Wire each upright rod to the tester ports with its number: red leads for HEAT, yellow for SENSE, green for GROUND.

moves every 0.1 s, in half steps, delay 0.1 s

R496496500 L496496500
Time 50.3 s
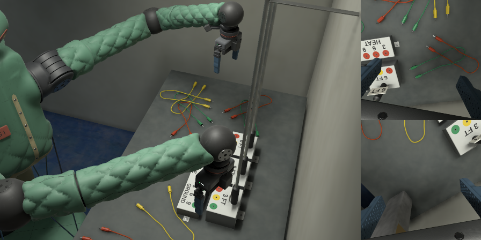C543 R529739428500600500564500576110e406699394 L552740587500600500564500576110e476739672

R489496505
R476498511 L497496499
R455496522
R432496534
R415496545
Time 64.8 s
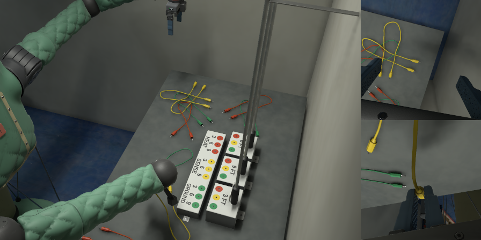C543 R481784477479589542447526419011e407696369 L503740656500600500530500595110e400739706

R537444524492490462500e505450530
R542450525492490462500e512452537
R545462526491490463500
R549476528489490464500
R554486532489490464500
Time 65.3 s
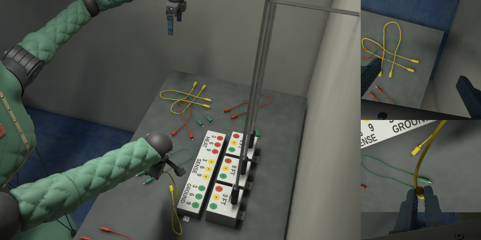C543 R493773484505594534465534413011e408682377 L502740656500600500530500595110e400739706

R555492534487492465500
R559494536486492464500
R559494536485490465500
R557496533483490466500
R557496533483492466500
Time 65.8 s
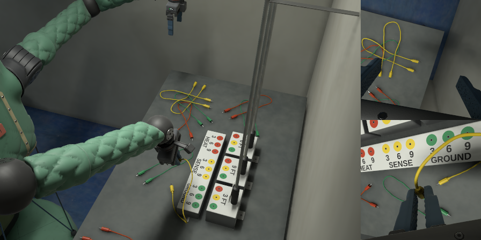C543 R509772494532592523484530406011e415672393 L503740656500600500530500595110e400739706

R558496534480492465500e535464592
R559494536478492466500e535468599
R557496533479492468500e536480593
R555504526478492469500e541506576
R550514515477494472500e547540544
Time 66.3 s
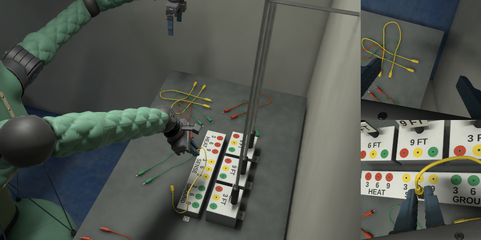C543 R526772504558581511499514401011e422664415 L503740656500600500530500595110e400739706

R543524504482496476500e544552529
R534528494487498480500
R520522494492500488500
R511512498497500495500
R503504498
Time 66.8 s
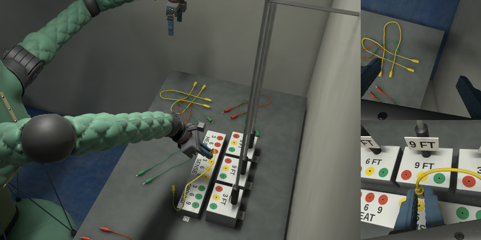C543 R535779504570571502503501400011e429672419 L503740656500600500530500595110e400739706

hold
hold
hold
R506502498
R516506499
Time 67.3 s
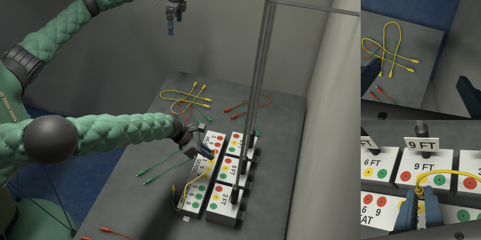C543 R536780504571571502503500400011e430673419 L502740656500600500530500595110e400739706

R526514500499500498500e526544507
R535518499e532566498
R539522498e532562506
R537520498501500497500
R529516501
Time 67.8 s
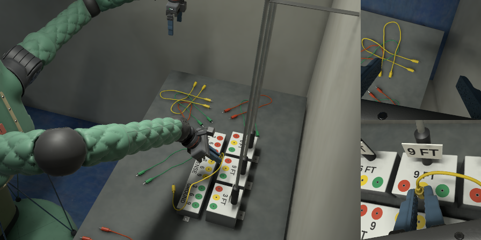C543 R546785504571571502503500400011e435684419 L503740656500600500530500595110e400739706

R517516501499500498500
R507510500499500498500
R500508500
R497506499
R497508499
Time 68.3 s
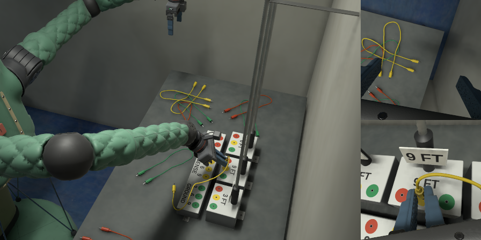C543 R549789505572570502503499400011e437688420 L502740656500600500530500595110e400739706

R497508499
R496508498
R498510497
R498508497e511512517
R499504498e509508518
